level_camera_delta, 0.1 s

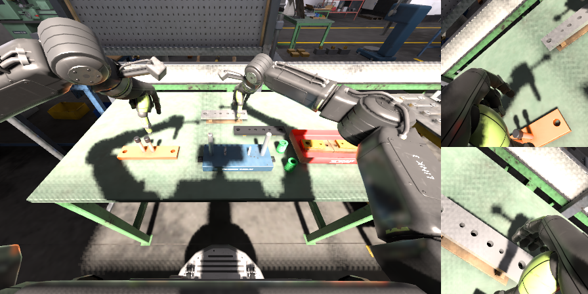R 72 363 551, -9 100 -3, -7 2 100, 75, tips 15 2 124, 21 91 125, 4 92 126, -12 92 122, -27 92 108. L -193 264 347, 0 100 0, 1 0 -100, 49, tips 15 -3 124, 15 -91 125, 6 -44 74, -10 -40 66, -21 -39 60. Base. Head 0 48. Camera 437, 0 74 67, 100 0 0

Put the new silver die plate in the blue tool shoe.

R461500519501500499499t500500500i500500500l500501500 L500500500t500500500i500500500m500500499r500500500l500500500 B500500500 E500499
